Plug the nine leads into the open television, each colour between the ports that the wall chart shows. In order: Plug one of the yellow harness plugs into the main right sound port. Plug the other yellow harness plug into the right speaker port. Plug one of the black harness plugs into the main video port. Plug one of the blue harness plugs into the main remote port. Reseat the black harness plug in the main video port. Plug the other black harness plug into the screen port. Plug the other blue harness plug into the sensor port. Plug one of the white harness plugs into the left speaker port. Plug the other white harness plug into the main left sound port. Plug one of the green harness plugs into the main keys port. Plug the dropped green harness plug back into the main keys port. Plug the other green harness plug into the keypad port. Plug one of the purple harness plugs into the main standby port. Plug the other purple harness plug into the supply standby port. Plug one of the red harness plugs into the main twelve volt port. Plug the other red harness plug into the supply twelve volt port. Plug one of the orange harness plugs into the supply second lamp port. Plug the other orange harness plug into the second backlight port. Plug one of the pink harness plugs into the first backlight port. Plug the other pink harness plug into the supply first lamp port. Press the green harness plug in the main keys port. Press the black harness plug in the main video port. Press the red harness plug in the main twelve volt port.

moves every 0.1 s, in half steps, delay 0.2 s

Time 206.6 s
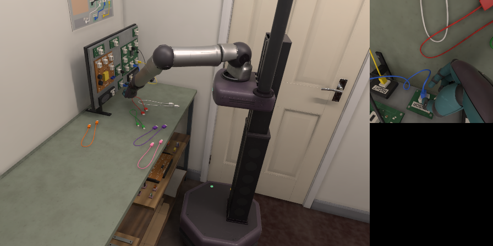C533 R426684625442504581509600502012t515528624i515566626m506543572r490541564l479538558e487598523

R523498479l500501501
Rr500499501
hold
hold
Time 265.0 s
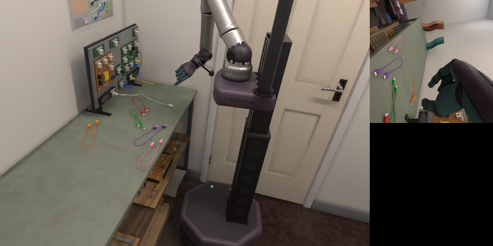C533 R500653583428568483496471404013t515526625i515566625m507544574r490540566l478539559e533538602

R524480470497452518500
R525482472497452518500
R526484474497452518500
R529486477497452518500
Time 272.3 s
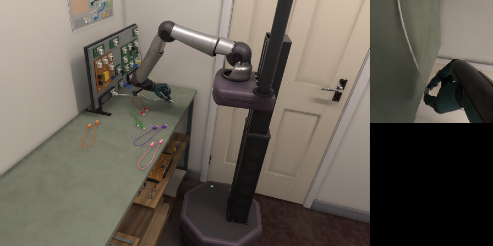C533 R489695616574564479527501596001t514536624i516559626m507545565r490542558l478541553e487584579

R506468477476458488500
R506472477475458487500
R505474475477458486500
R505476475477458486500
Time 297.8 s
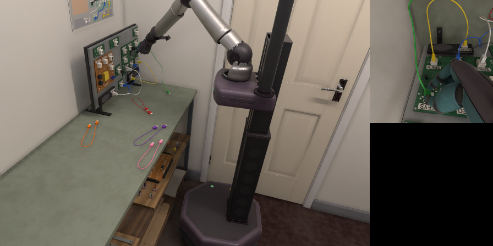C533 R439636683445506583490599486001t514535624i516556626m507545562r490543556l478542551e510548591

R478496502501498498500
hold
hold
hold
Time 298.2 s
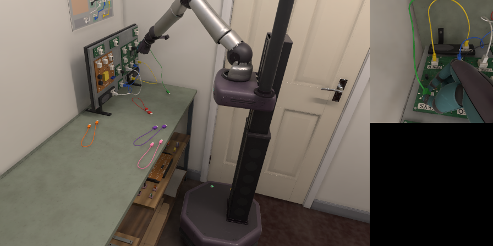C533 R438636684445507583493599487001t517535625i516556626m507545562r490543556l478542551e510549592

hold
R489498497500500506500
R497498497498502509500
R501498496498500509500
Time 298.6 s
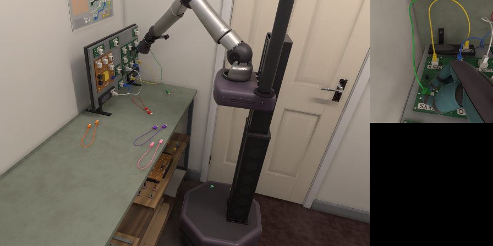C533 R438636684445507583492599487001t517535625i516556626m507545562r490543556l478542551e510549592

R501498496498500507500
R497498497
R491496498500502500500
R487496500499504498500
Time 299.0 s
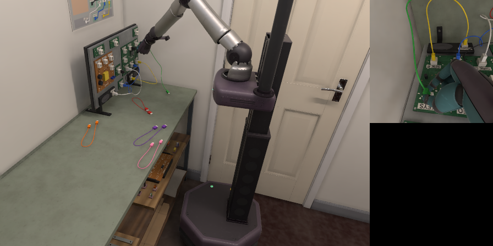C533 R438636683445506584488598486001t516535625i516556626m507545562r490543556l478542551e509548590

R483496499498506499500
R481496499501504498500
R481496499507502496500
R480498502513500494500
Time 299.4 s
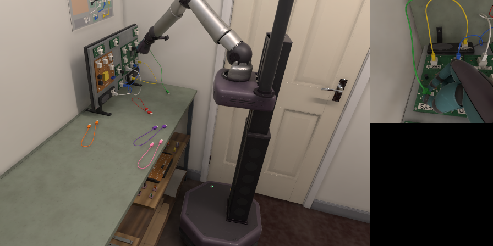C533 R438636684448507585489598485001t517535625i516556626m507545562r490543556l478542551e509549591

R479498500513500496500
R479498500506498498500
R484494501498500501500
hold
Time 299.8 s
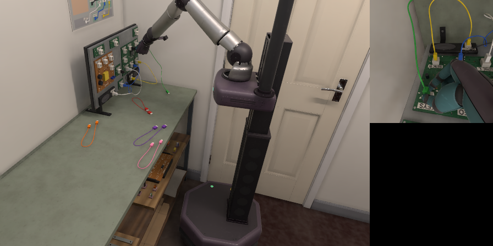C533 R437637684448504586493599491001t518535625i516556626m507545562r490543556l478542551e504552586

hold
hold
hold
hold
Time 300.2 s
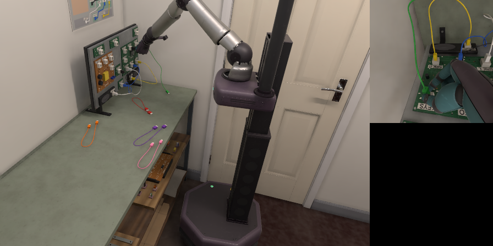C533 R437637684448506586493599489000t518535625i516556626m507545562r490543556l478542551e506551588

R483492499503504495500
R482492497507508489500
R480492497509512483500
R478492496511514482500e465526467
R478492496509512487500
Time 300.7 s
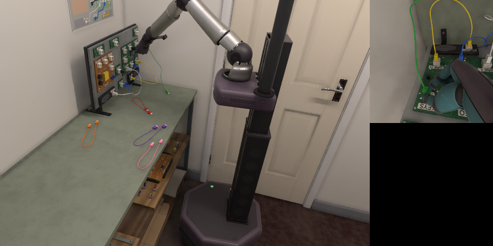C533 R437636684451506587498600492000t518535624i516557626m507545562r490543556l479542551e504552586

R476494497
hold
R475496501
R473496500
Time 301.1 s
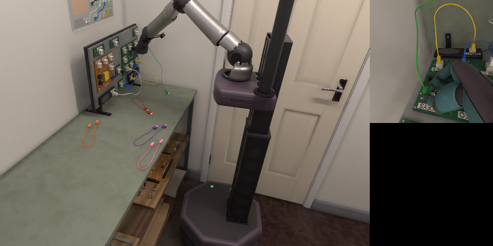C533 R437636684454507589504600495000t518535624i516557626m507545562r490543556l479542550e502553584

hold
hold
hold
R485496498501502510500
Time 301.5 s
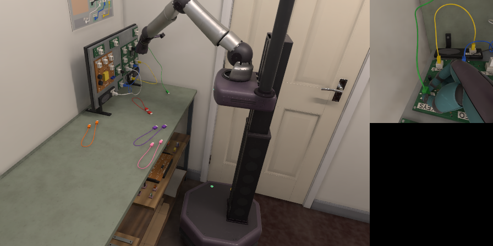C533 R437636684454507589504600495000t518536624i516557626m507545562r490543556l479542550e502553584

R493498496499500517500
R491498497505506509500
R482498497512512498500
R478496496508514493500
